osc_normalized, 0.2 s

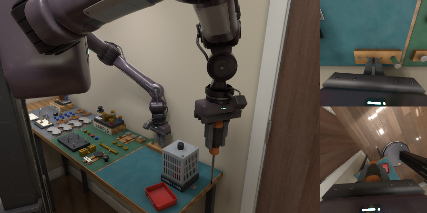R 431 -249 334, 0 0 -100, -100 -1 0, 29. L 458 269 45, 10 4 -99, -40 92 0, 8. Base. Camera 116 -721 647, 30 88 -36, 94 -33 -1

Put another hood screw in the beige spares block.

[0.000, 0.000, 0.000, 0.000, 0.000, 0.000, 1.00, 0.000, 0.004, -0.014, 0.000, 0.000, 0.000, 1.00, 0.000, 0.000, 0.000]
